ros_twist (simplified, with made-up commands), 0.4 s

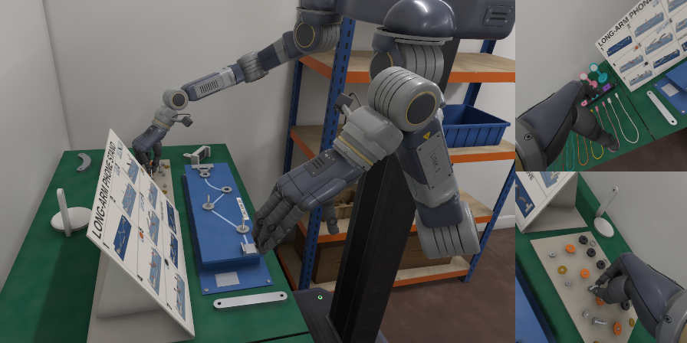R 560 -269 51, 0 0 -100, 87 50 0, 0, tips 15 35 125, 17 52 126, 7 44 70, -10 40 62, -21 39 56. L 337 398 279, 0 0 -100, -100 0 0, 96, tips 15 12 123, 21 -106 124, 4 -106 125, -13 -107 122, -28 -104 102. Base. Camera 528 809 613, -25 -85 -47, -97 25 6

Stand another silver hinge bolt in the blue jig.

right_twist: {linear: {x: -0.030, y: 0.022, z: 0.122}, angular: {x: 0.00, y: 0.00, z: 0.21}}
right_gripper: {position: 0.000}
right_thumb: {thumb_x: 0.000, thumb_y: 0.000, thumb_z: 0.000}
right_index: {index_x: 0.000, index_y: 0.000, index_z: 0.000}
right_middle: {middle_x: 0.000, middle_y: 0.000, middle_z: 0.000}
right_ring: {ring_x: 0.000, ring_y: 0.000, ring_z: 0.000}
right_little: {little_x: -0.001, little_y: 0.003, little_z: -0.001}
left_twist: {linear: {x: 0.000, y: 0.000, z: 0.000}, angular: {x: 0.00, y: 0.00, z: 0.00}}
left_gripper: {position: 0.096}
left_thumb: {thumb_x: 0.000, thumb_y: 0.000, thumb_z: 0.000}
left_index: {index_x: 0.000, index_y: 0.000, index_z: 0.000}
left_middle: {middle_x: 0.000, middle_y: 0.000, middle_z: 0.000}
left_ring: {ring_x: 0.000, ring_y: 0.000, ring_z: 0.000}
left_little: {little_x: 0.000, little_y: 0.000, little_z: 0.000}
cmd_vel: {linear: {x: 0.000, y: 0.000}, angular: {z: 0.000}}
